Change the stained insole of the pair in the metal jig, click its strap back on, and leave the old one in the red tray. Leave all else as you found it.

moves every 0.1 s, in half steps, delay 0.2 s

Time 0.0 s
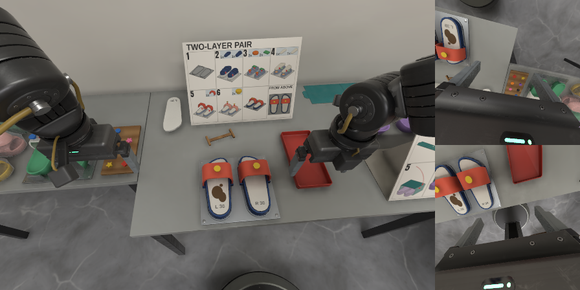C555 R561607308500600500600500507110e608504274 L443601305500600500400500493110e426520245

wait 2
L497498498
L489496495502502501500
L482494491503502499500
L475494487504502500500
L467492484504504500500e485496467
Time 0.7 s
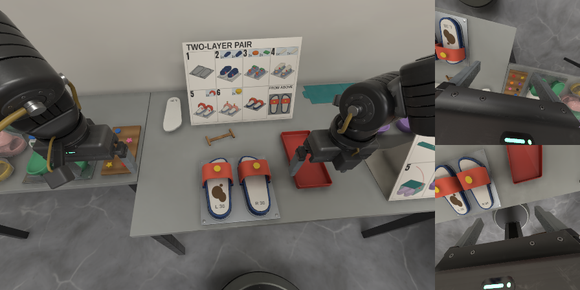C555 R561608308500600500600500507110e608504274 L441600304500600501400500494110e426520244

L462490481507506500500e485496460
L460492477507506500500e480500454
L456494472507508500500e476506452
L451496469507508500500e475508446
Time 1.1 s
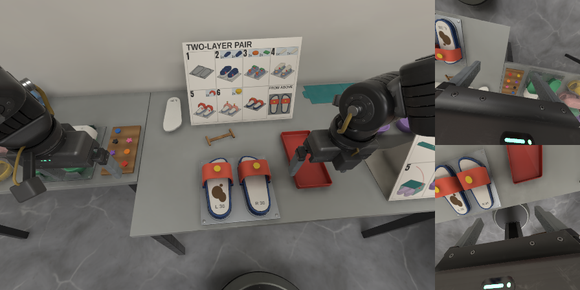C555 R561608308500600500600500507110e608504274 L434599300500600506400500497110e422520237

L450500466508510498500e473514442
L453504463508512498500e470518438
L455508459511514498500e470524436
L458516459511516498500e468532435
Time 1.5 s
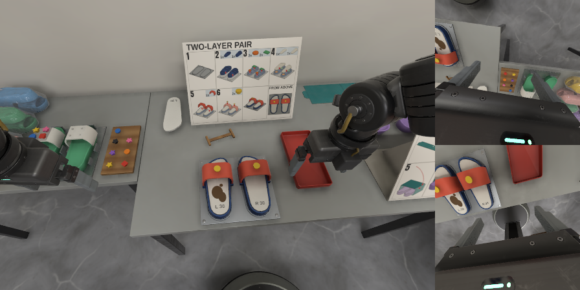C555 R561607308500600500600500507110e608504274 L424598294502599511400502504110e416522225

L464524460510520495500e469540437
L470530465510522495500e469546440
L480538468513524494500e469554445
L491544473513528494500e470562450
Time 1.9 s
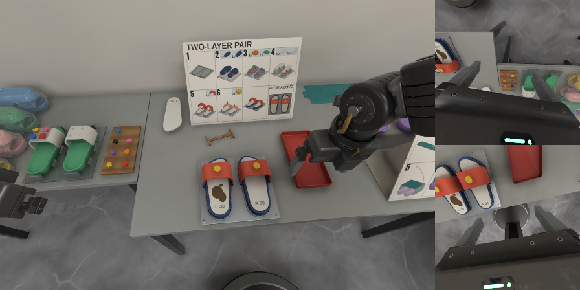C555 R561607308500600500600500507110e608504274 L415602285508598519402504518110e409529211

L501548479513532494500e470570457
L512552489516534494500e474572467
L525554497518538495500e475578477
L536554506518542495500e475582487
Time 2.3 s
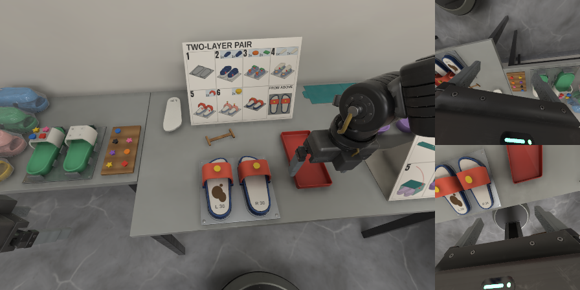C555 R561607308500600500600500507110e608504274 L414612280517595527408506540110e403543200

L547552516519544496500e480580502
L559548523521548497500e483578513
L571542531524552499500e487574525
L578536538525552502500e488570537
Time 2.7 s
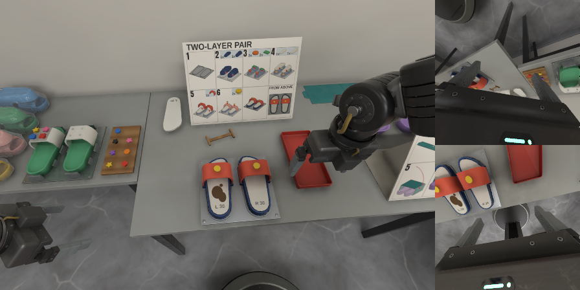C555 R561607308500600500600500507110e608504274 L422624282531589533426501567110e398560197

L586528540527554503500e493564548
L589518540528556504500e496554554
Re499500502 L593512540529560507500e501544562
L591504539530558509500e502528568
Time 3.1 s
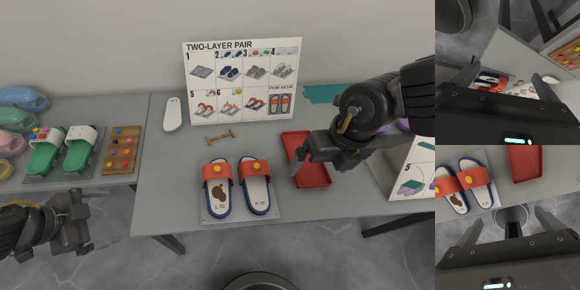C555 R561608308500600500600500507110e608504274 L440631290543583534459485590110e395575205

L600496540534564514500e508518576
L592492535533560516500e510510577
L584490528530556517500e514500571
L578486523530554517500e515492573
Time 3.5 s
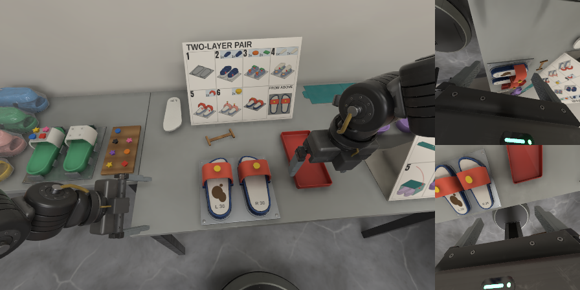C555 R561608308500600500600500507110e608504274 L460632298551580531503462592110e396582220

L571484519530554519500e515480569
L564484515529552521500e521474563
L556484512527548522500e519468560
L550484508527546522500e520460551
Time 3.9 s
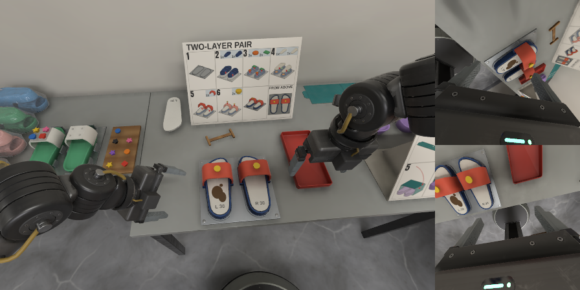C555 R561608308500600500600500507110e608504274 L476629303552581528545447572110e400580235

L541484507524544522500e522456547
L533484504522540521500e520458539
L527486503520536520500e520458532
L521488504518532521500e519456529
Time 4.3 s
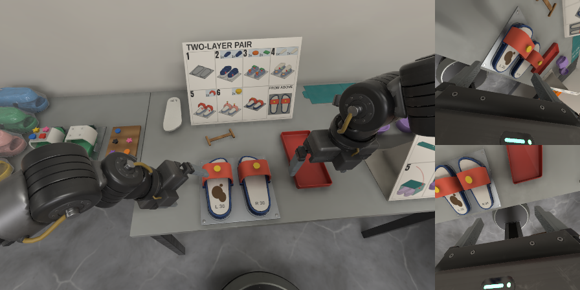C555 R561608308500600500600500507110e608504274 L486626305548584526574446541110e404572247

L515488502516528520500e520458525
L512490500513524517500e517460518
L509492501512522515500e517462513
L506492502510518514500e514470511
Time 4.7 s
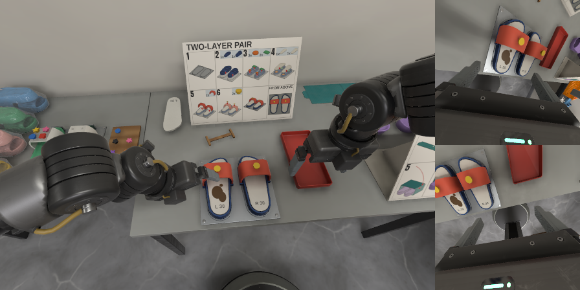C555 R561607308500600500600500507110e608504274 L490623305541587527588454515110e409563254

L503492502510514511500e512474508
L502496501506512509500
L500498500503508507500
L500498500
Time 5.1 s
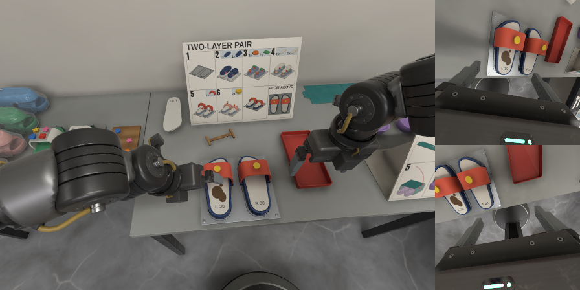C555 R561607308500600500600500507110e608504274 L491621306536589529592462500110e412556256

hold
hold
R498500499500504500462 L503502499500500500460
R491504504499524502500 L512520500500502500460
R481508507500546504500 L522540502500502500460
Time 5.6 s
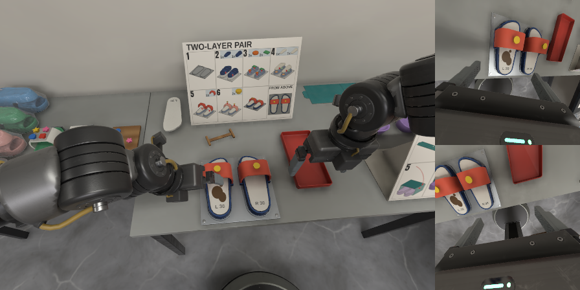C555 R561607308500600500600500507110e608504274 L491621306535589528593464498110e413555257

R472512511500566504500 L524554503502500501460
R465512511497578505500 L519556503502500501460
R463514510496584507500 L510544499501500498460e504520512
R463514510496586507500 L503528499501500498460e500514504
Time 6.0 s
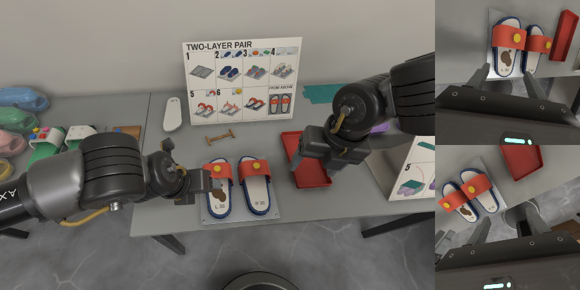C555 R557609309498600500597502476072e608507277 L495629306535589528593464497066e415558261

R463512510494584506500 L500512500500500500463
R463512510494584506500
R463514510494586506500
R462514511492586505500e486532522
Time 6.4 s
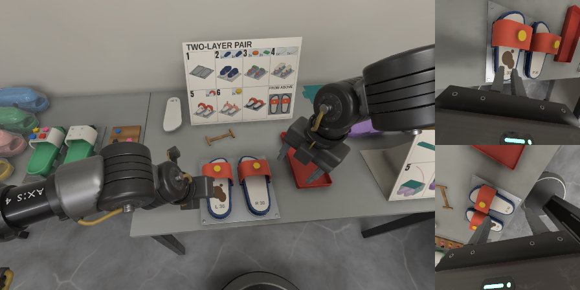C555 R549612312493600499564504423072e606514284 L496635306535589529593464496008e416562264

R462514511490584505500e484532521
R461514509490584505500
R463514510490586505500
R464514512488584507500
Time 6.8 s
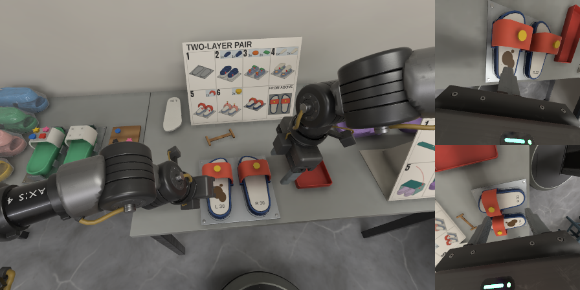C555 R540615314489599498505499400072e603521289 L496636306535589528593464497000e416562264

R464514512487584506500
R462514511485584505500
R461514509485584505500
R463512510485584505500
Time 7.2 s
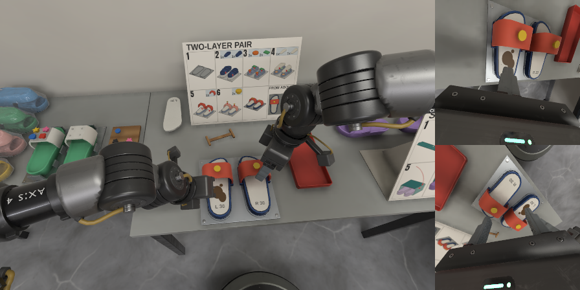C555 R532618317484599498445489417072e601529295 L496636306535589528593464497000e416562264

R465512511482584505500
R463514510481584504500
R462514511481584504500e477536509
R462512511481582504500e479534508
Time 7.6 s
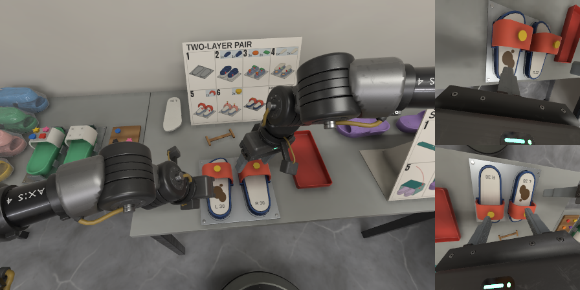C555 R524621319479598498408479468072e597538299 L496636306535589528593464497000e416562264

R462512511481582504500e479538508
R463514510478582505500e479540508
R463514510476582504500
R463514510476580504500
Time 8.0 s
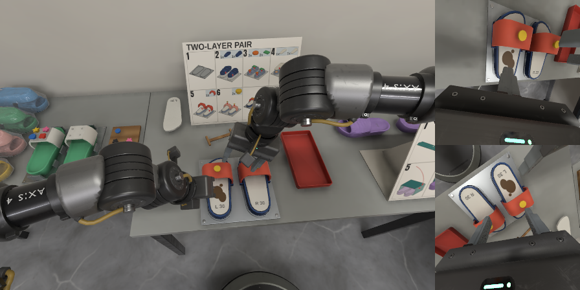C555 R516624321474597498408476531072e592546301 L496636306535589528593464497000e416562264

R462512511475582506500
R465514511473580504500
R467516510476572504500
R471520508479562503500
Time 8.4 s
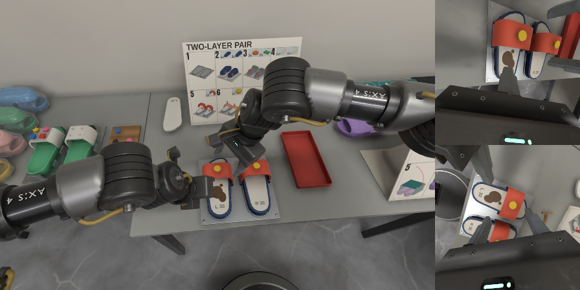C555 R508627323470595497445485582072e586555301 L496636306535589528593464497000e416562264

R481522507485542502500
R489522502492524502500
R496514502497512501500
R500504500
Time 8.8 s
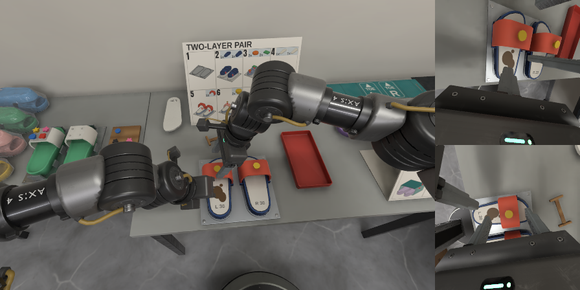C555 R502631325466594497487499599072e581563301 L496636306535589528593464497000e416562264

hold
hold
R500522500 L518518502
R500544500 L536538504
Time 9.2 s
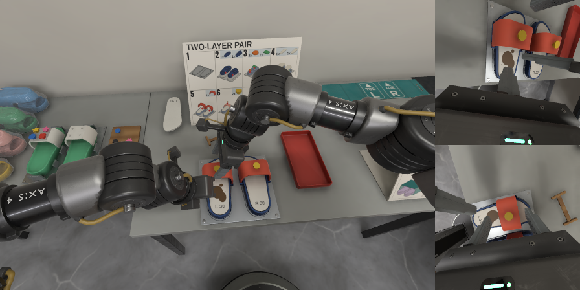C555 R501633326466594497492500600072e580564301 L496636306535589528593464497000e416562264

R502552501 L540552504
R502544501 L536554504
R501532498 L522546500
R499520497 L508534498
